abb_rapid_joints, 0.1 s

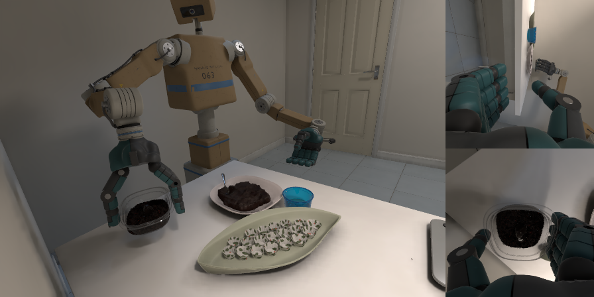R joints 9 63 81 59 -82 -70, 473 -639 90, 19 -8 -98, 42 91 1, 131, tips 0 -80 181, 43 77 184, 14 77 184, -14 77 184, -43 77 184. L joints 26 11 50 92 -82 76, 548 45 27, 10 -97 -21, 3 -20 98, 53, tips 0 41 181, 43 -38 184, 14 -38 184, -14 -38 184, -43 -38 184. Torso joints 520. Camera 971 -837 403, -68 66 -33, 72 69 -8
T_ROB_R: MoveAbsJ [8.9,63.2,80.9,58.8,-81.6,-70.4], vmax, fine, tool0;
T_ROB_R: g_MoveTo 130.9;
T_ROB_R: Set_thumb [0.0,-79.7,180.6];
T_ROB_R: Set_index [42.7,77.0,183.6];
T_ROB_R: Set_middle [14.2,77.0,183.6];
T_ROB_R: Set_ring [-14.2,77.0,183.6];
T_ROB_R: Set_little [-42.7,77.0,183.6];
T_ROB_L: MoveAbsJ [25.9,11.3,49.9,92.4,-81.6,75.9], vmax, fine, tool0;
T_ROB_L: g_MoveTo 53.2;
T_ROB_L: Set_thumb [0.0,40.7,180.7];
T_ROB_L: Set_index [42.7,-38.3,183.7];
T_ROB_L: Set_middle [14.2,-38.3,183.7];
T_ROB_L: Set_ring [-14.2,-38.3,183.7];
T_ROB_L: Set_little [-42.7,-38.3,183.7];
Set_torso [519.6];

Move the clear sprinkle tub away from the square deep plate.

T_ROB_R: MoveAbsJ [9.1,64.6,76.0,59.0,-80.2,-65.7], vmax, fine, tool0;
T_ROB_R: g_MoveTo 115.5;
T_ROB_R: Set_thumb [0.0,-73.6,182.1];
T_ROB_R: Set_index [42.7,75.3,183.7];
T_ROB_R: Set_middle [14.2,73.9,184.6];
T_ROB_R: Set_ring [-14.2,74.3,184.2];
T_ROB_R: Set_little [-42.7,75.3,183.7];
T_ROB_L: MoveAbsJ [25.9,11.3,49.8,92.4,-81.6,75.8], vmax, fine, tool0;
T_ROB_L: g_MoveTo 53.7;
T_ROB_L: Set_thumb [0.0,41.4,180.4];
T_ROB_L: Set_index [42.7,-37.7,183.7];
T_ROB_L: Set_middle [14.2,-37.5,183.5];
T_ROB_L: Set_ring [-14.2,-38.4,183.1];
T_ROB_L: Set_little [-42.7,-38.4,183.1];
